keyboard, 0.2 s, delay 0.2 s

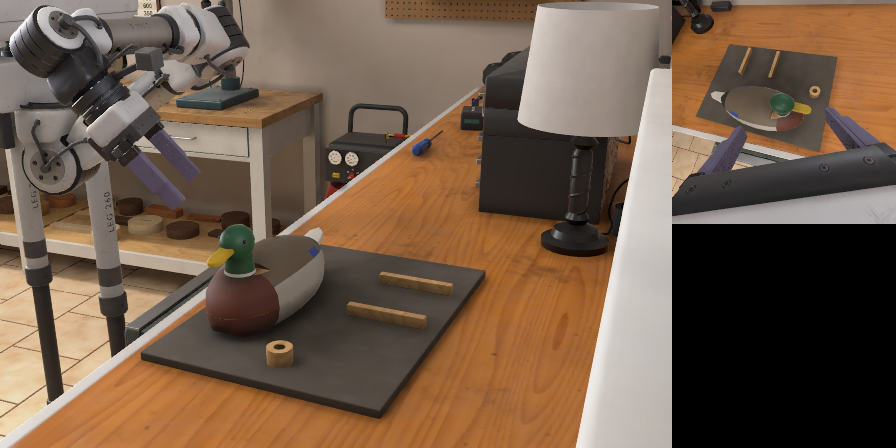R -193 279 953, 64 77 0, 1 -1 -100, 110. Base. Camera 1508, 0 33 94, 100 1 0

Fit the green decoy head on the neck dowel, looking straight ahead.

esc
